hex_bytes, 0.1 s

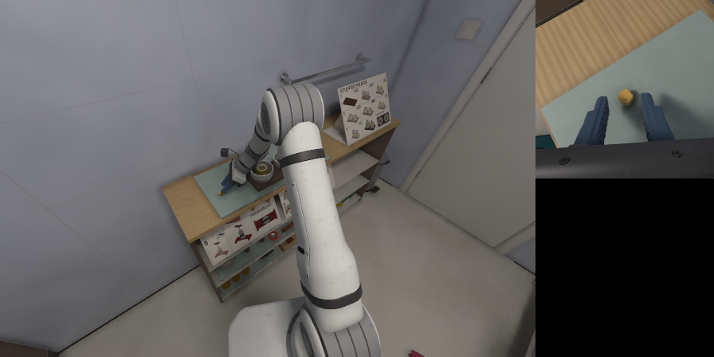R -176 615 580, -62 78 -8, -12 1 99, 34. Camera 1472, 0 70 72, 100 0 0

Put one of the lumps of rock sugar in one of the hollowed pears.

7FE80485480B7FD7F7B00
